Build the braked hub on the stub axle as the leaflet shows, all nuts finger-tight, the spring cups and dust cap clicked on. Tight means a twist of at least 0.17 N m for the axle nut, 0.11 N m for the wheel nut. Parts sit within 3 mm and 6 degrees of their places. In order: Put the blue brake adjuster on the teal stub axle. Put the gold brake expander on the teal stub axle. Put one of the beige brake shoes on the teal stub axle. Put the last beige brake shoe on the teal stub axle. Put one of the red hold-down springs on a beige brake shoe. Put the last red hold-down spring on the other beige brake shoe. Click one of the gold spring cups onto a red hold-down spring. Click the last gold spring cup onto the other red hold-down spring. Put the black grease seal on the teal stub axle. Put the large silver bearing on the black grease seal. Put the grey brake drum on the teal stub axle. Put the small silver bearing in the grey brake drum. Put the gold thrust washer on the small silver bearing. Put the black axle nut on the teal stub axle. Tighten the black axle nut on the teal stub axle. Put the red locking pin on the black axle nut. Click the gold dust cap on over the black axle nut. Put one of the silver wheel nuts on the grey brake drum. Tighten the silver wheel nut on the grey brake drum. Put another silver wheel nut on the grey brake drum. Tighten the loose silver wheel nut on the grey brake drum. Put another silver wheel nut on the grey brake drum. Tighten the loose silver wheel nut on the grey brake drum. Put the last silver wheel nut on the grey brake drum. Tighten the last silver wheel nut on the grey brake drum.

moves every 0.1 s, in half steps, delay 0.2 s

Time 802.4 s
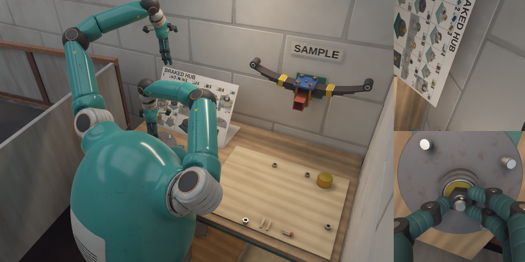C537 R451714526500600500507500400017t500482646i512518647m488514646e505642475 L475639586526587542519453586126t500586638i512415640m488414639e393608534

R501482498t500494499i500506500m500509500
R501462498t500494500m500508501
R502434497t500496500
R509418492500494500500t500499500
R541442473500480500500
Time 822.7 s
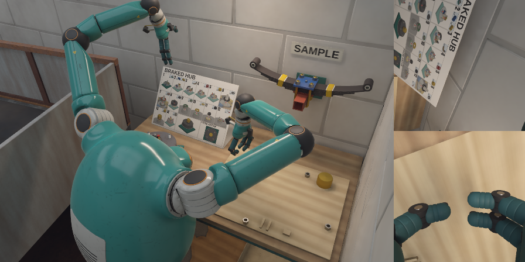C537 R542719501495600501570503572016t500482630i512516631m488516630e573651432 L475639586526587542519453586126t500586638i512415640m488414639e393608534

R600508474499514497500
R601508472499514497500
R601510472499516497500
R599510471499516497500
R601510472499514497500
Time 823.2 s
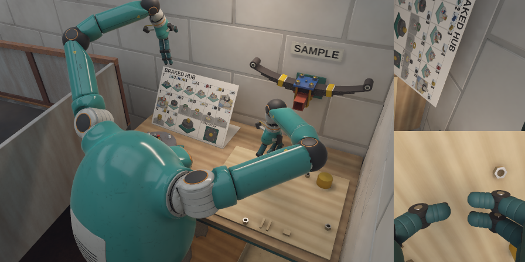C537 R570722494496600501579503561016t500482630i512516631m488516630e578652419 L475639586526587542519453586126t500586638i512415640m488414639e393608534

R601510472499514497500
R600510474499516497500
R600510474499516497500e502506501
R600510474499514497500
R595508474499514497500
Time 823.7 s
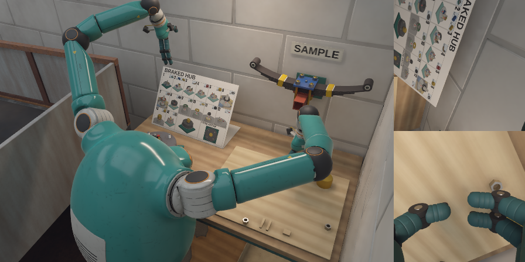C537 R598725486498600500587502549016t500482630i512516631m488516630e580655414 L475639586526587542519453586126t500586638i512415640m488414639e393608534

R590508475499514497500
R570506482501510498500
R546506487501508498500
R522504494
R508502498
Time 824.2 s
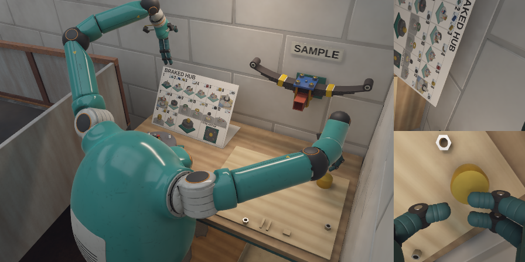C537 R622727479499600500593501537016t500482630i512516631m488516630e579659419 L475639586526587542519453586126t500586638i512415640m488414639e393608534

hold
hold
hold
Rt500494506i500506506m500507506
Rt500476516i500524516m500524516
Rt500457517i500539517m500539517
